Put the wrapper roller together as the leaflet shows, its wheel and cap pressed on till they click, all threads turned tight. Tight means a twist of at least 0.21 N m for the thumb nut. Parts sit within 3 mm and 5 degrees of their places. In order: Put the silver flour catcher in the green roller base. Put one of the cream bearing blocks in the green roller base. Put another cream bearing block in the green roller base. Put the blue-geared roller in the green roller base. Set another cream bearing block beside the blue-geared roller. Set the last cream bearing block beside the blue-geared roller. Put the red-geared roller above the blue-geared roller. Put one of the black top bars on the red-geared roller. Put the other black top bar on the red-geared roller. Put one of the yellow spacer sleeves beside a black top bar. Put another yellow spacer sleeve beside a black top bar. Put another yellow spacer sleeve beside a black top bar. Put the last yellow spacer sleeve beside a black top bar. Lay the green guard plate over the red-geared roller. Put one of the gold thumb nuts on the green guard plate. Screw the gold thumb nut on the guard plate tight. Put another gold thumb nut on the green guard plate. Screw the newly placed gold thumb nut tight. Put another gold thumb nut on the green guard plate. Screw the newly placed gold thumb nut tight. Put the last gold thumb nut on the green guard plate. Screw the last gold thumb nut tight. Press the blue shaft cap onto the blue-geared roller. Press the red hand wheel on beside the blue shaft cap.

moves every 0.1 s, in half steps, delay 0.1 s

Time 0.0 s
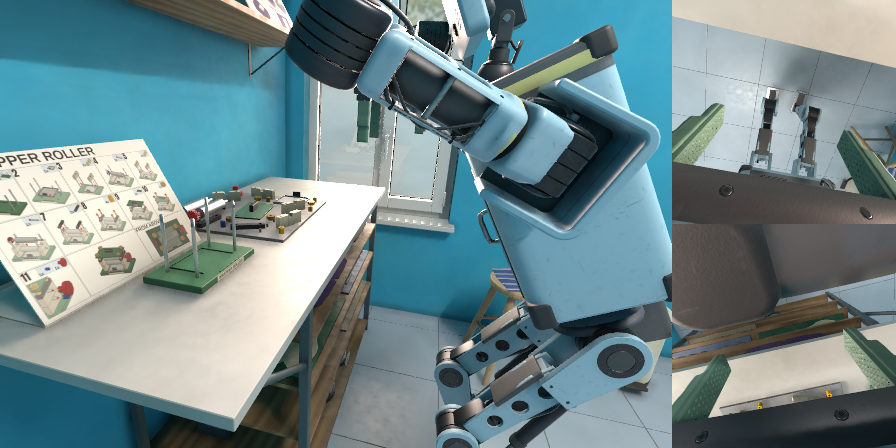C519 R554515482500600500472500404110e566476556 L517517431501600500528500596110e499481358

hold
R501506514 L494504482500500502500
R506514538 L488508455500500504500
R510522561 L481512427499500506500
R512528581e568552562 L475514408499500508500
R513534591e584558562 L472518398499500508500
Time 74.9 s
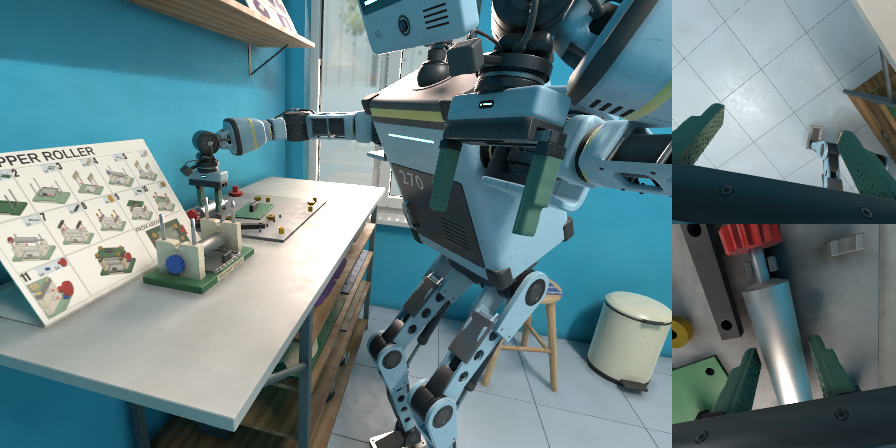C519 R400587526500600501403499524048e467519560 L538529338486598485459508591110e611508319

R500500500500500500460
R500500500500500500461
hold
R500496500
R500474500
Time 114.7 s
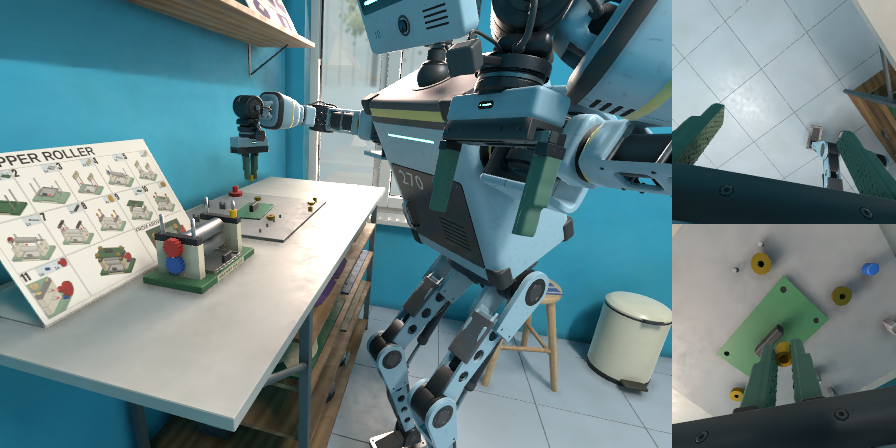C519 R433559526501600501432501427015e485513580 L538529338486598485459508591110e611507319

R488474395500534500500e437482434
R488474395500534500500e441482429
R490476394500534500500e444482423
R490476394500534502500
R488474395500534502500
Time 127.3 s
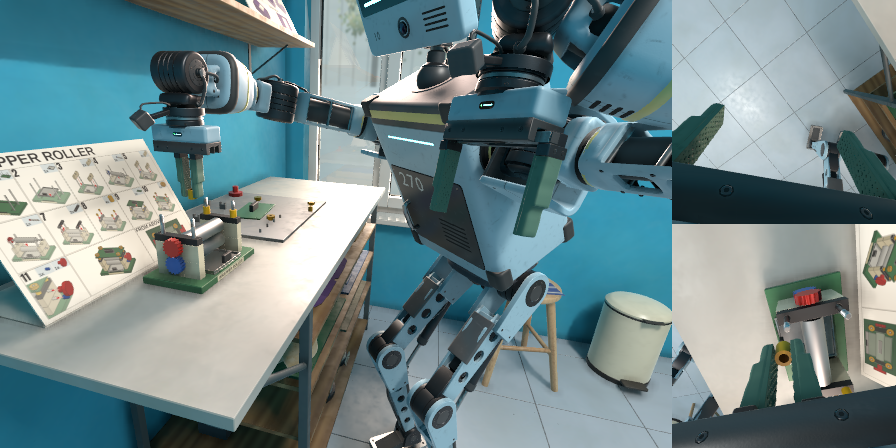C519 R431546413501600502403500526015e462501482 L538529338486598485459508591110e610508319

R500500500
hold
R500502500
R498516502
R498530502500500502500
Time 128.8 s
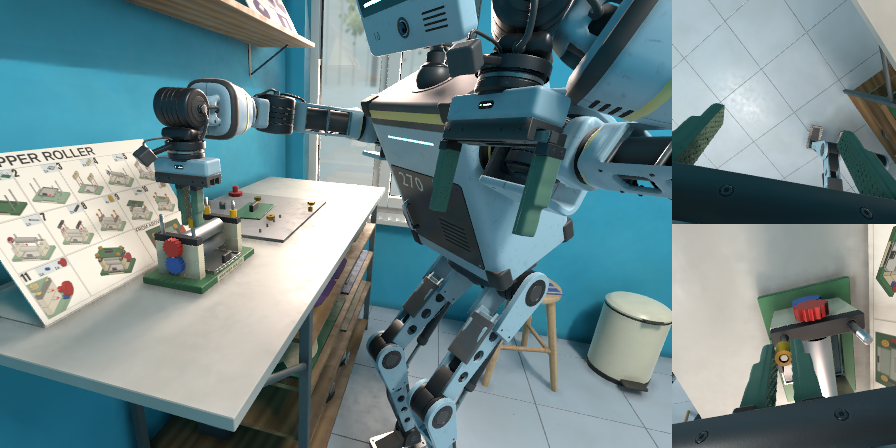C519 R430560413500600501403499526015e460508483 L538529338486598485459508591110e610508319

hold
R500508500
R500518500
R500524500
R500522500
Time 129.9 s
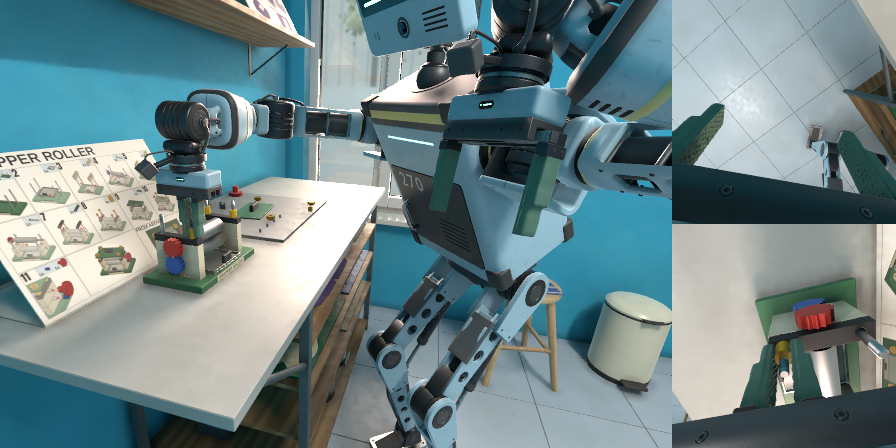C519 R430566413500600501403499526019e460511483 L538529338486598485459508591110e610508319

hold
R500486500
R500462500
R502434504
R505414514
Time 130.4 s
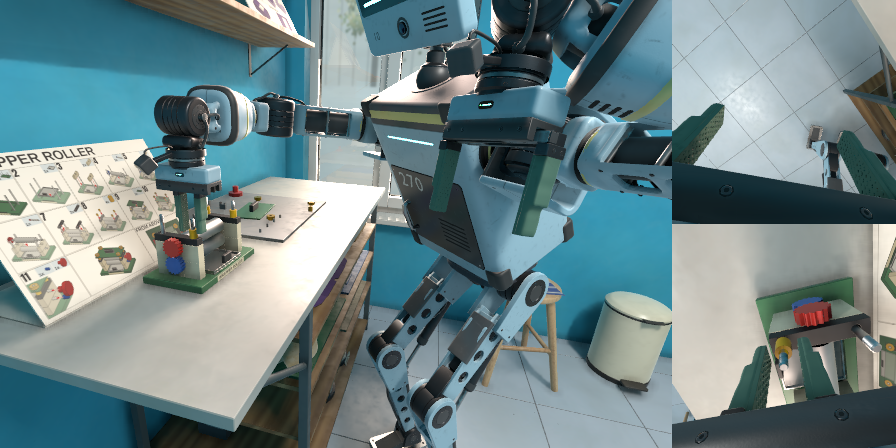C519 R430562413500600501403499526028e460509483 L538529338486598485459508591110e610508319

R510426539
R519466577
R524498602e471490619
R526510608
R528512606
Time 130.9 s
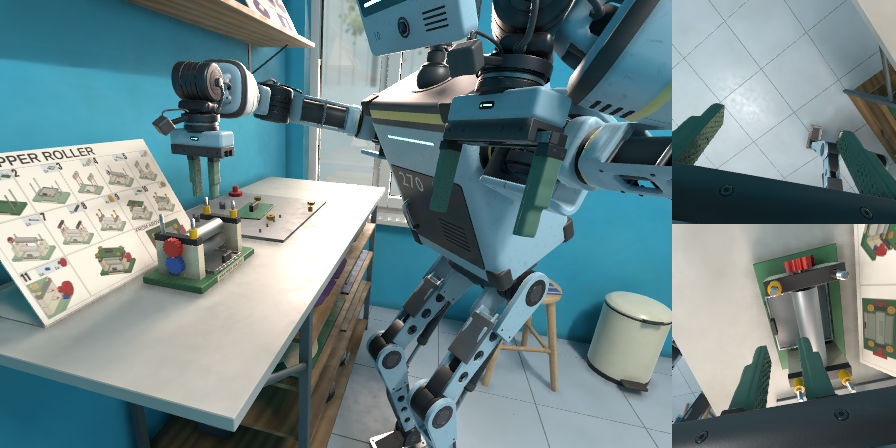C519 R434548428499600501403499526028e456501500 L538529338486598485459508591110e611508319

R528514606
R526512608
R526514608
R528514608
R528514608
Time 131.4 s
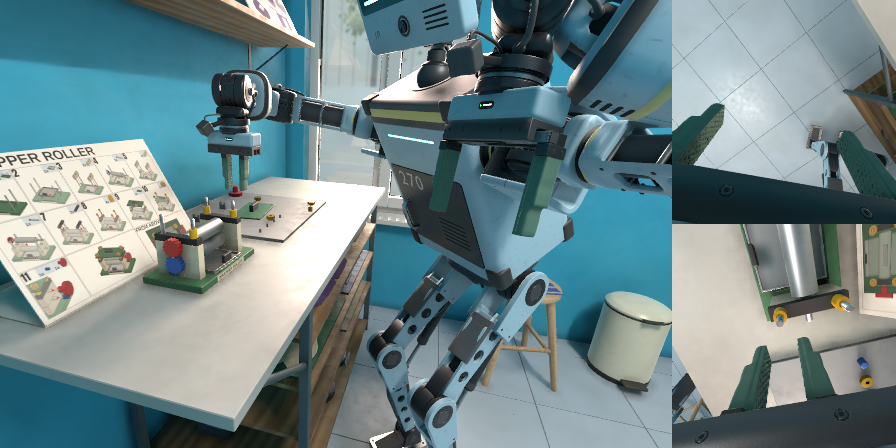C519 R442551457499600501403499526028e456503531 L538529338486598485459508591110e611508319

R526512608
R526512606
R528512606e552508600
R528512608
R526512606
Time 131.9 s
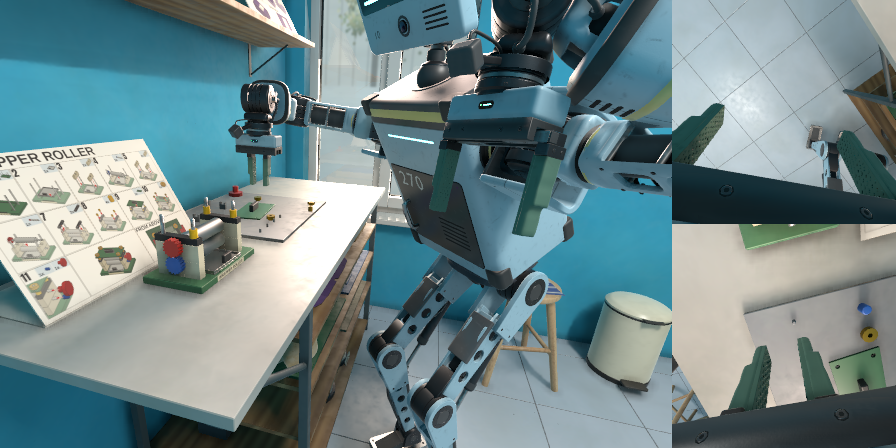C519 R450555486499600501403499526028e467507559 L538529338486598485459508591110e611508319

R526512606
R526512606
R526510604
R526510604
R526512606
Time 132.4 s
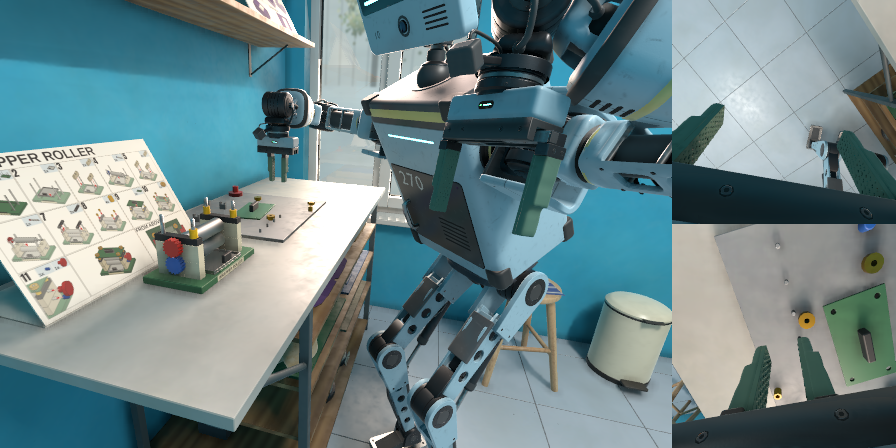C519 R458558515500600501403500526028e490512583 L538529338486598485459508591110e611508319

R526512606
R528510606e611520544
R528510606e608524534
R526512606e605522522
R526512606e602516514
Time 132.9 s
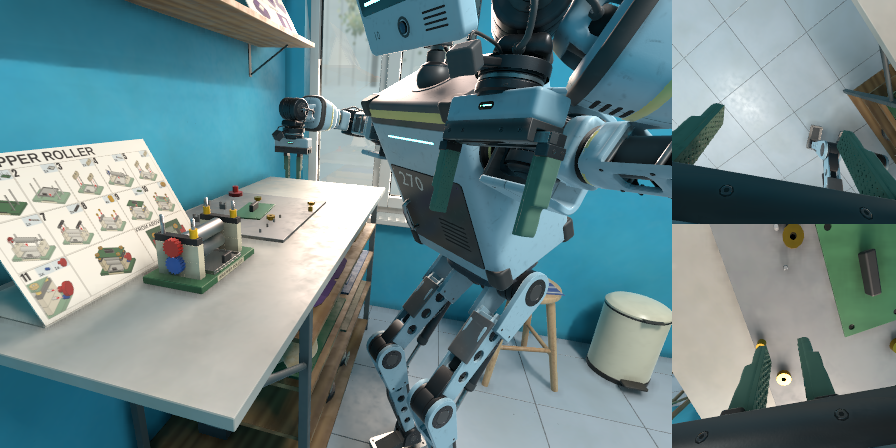C519 R467561543500600501403500526028e520517596 L538529338486598485459508591110e611508319

R526512608502500500500e595516507
R526510600e580510500
R522510586e570490499
R516506563e546478498
R507502529e524484500
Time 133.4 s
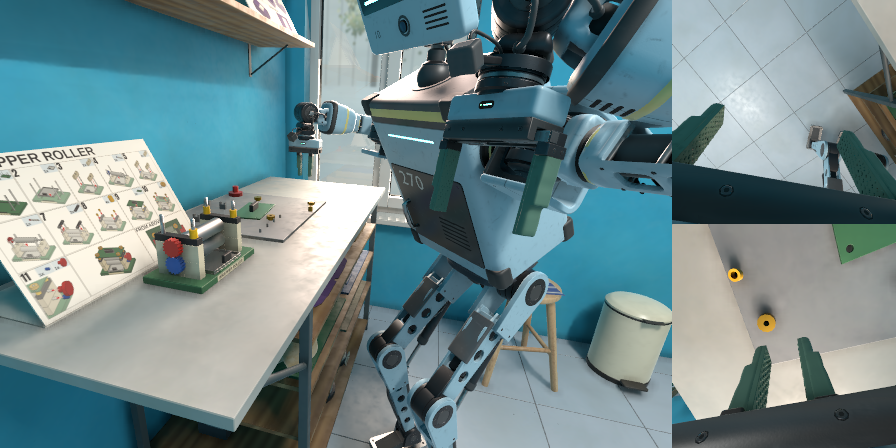C519 R474564571500600501403500526028e545519598 L538529338486598485459508591110e611507319

hold
hold
hold
hold
hold
B500505500
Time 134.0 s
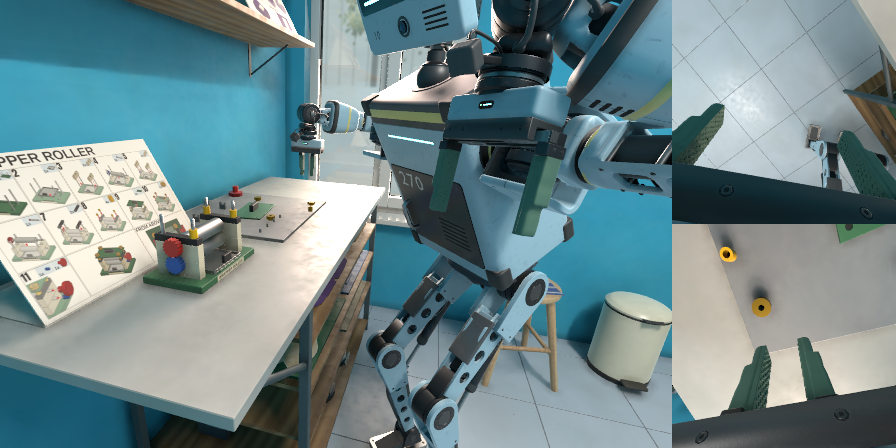C519 R475564574500600501403500526028e547517597 L538529338486598485459508591110e611508319

B502512501
B503519501
B504525502
B505529502
B506531502
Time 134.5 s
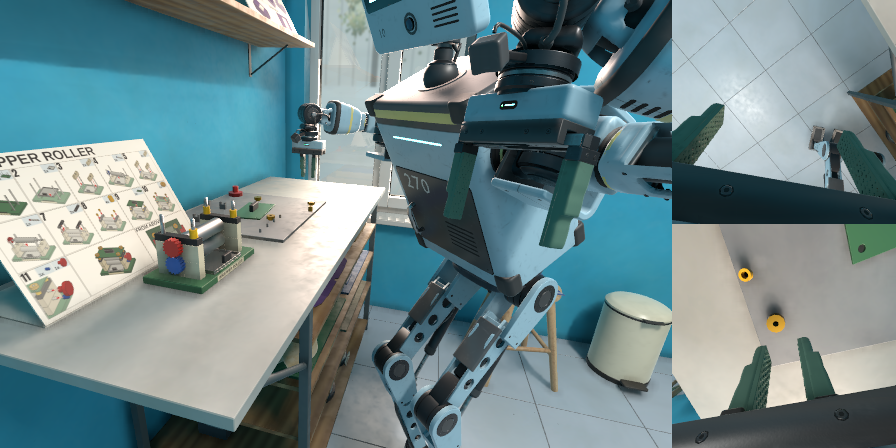C519 R477564565500600501403500525028e549517590 L541529329486598485459508591110e613508312

B506531502
B505529502
B504525502
B503519502
B502511501
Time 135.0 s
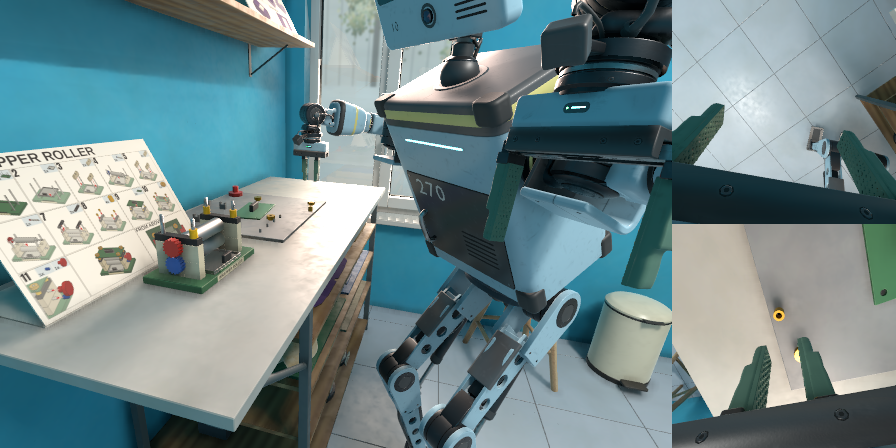C519 R480564550500600502403500525028e552517574 L545529314486598485458508590110e618508296

hold
hold
hold
hold
hold
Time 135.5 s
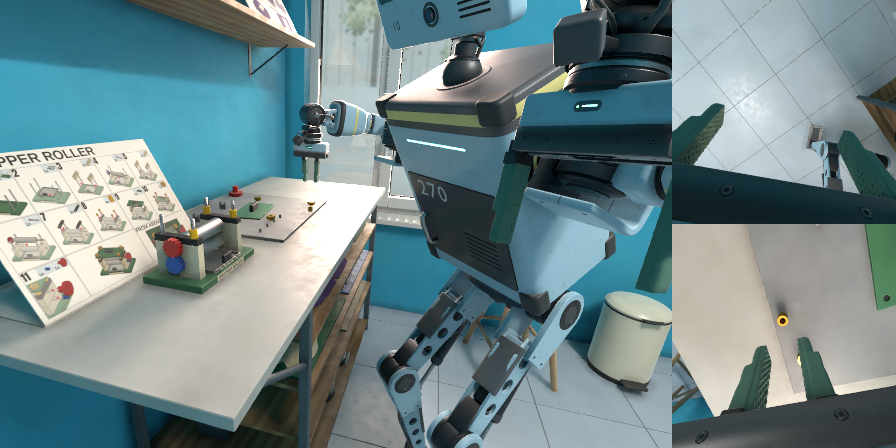C519 R480564547500600501403500525028e552517571 L546529312486598484458508590110e619508294

hold
hold
R502516504500500500507
R504530504500498500500
R502522502
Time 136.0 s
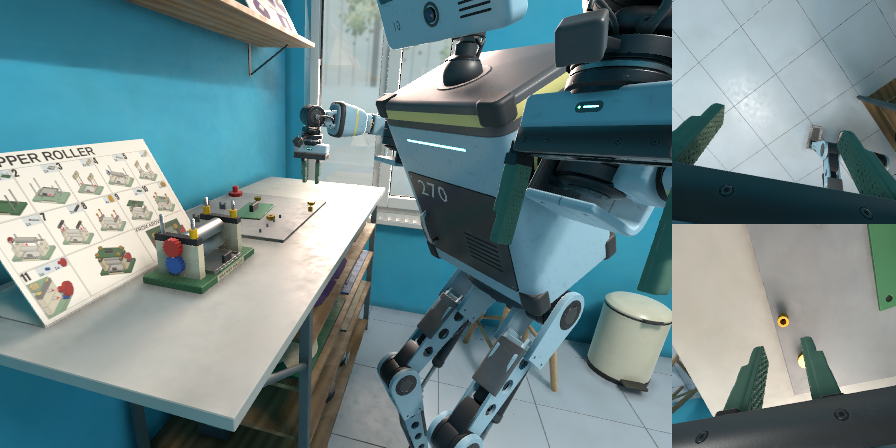C519 R481566547500600501403500525035e553517571 L546529312486598485458508590110e619508294

hold
hold
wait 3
R500526500
R500552500498500498500e500508500
R500570500e498510500
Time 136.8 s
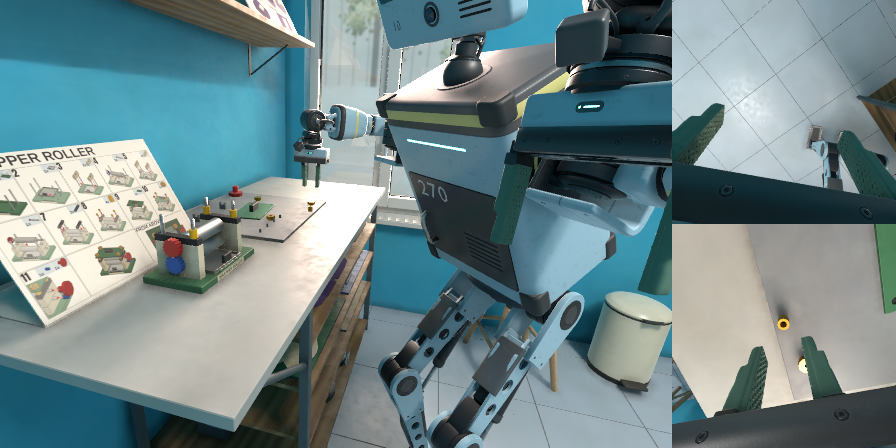C519 R481569547500600501403500524035e553517571 L546529312486598485458508590110e619508294

R500576500e498510500
R500570500e494504501
R500554500e494506501
R500530500
R500510500
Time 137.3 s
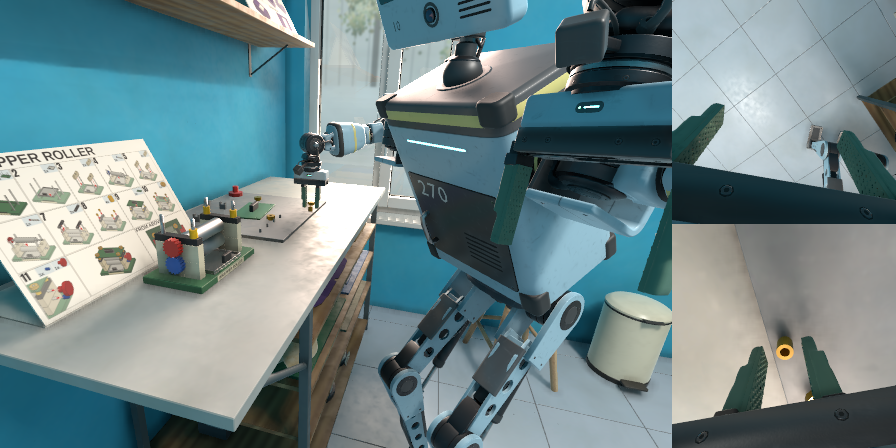C519 R481588547501600500403501524035e552519571 L546529312486598485458508590110e619508294

hold
hold
R500500500500500500466
hold
hold
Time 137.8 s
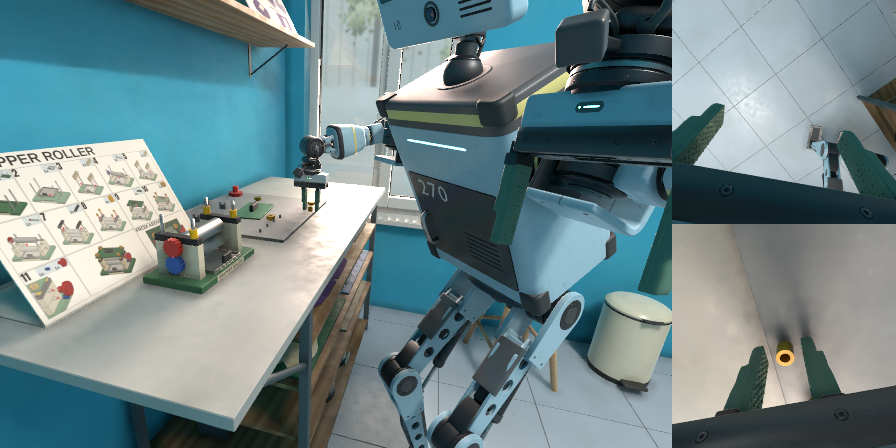C519 R481590547501600500403501524026e552520571 L546529312486598485458508590110e619508294

hold
hold
hold
R500484500
R500460500
R497434492500502500500e502494500
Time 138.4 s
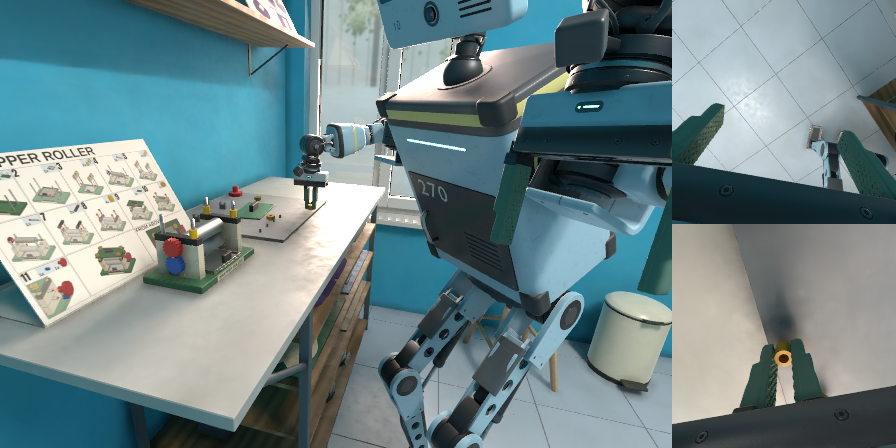C519 R481587548501600500403501524015e552519571 L546529312486598485458508590110e619508294

R492414483e494498501
R480418460500506500500e468494503
R465440431500512498500e430494503
R453460412500516498500e403494499
R451472404500518500500e395494492
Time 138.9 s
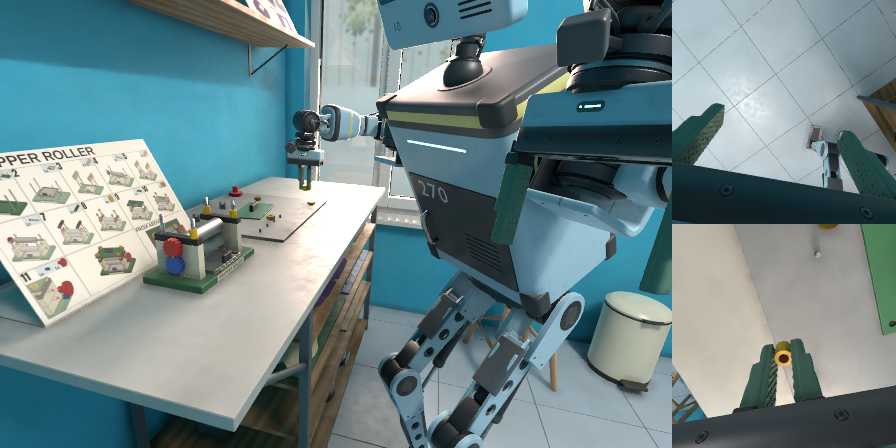C519 R475568536501600501405501530015e545518572 L546529312486598485458508590110e619508294

R453476402500518500500e394492486
R455478404498518500500
R451476402498518500500
R451476402500518500500
R451478402500516500500
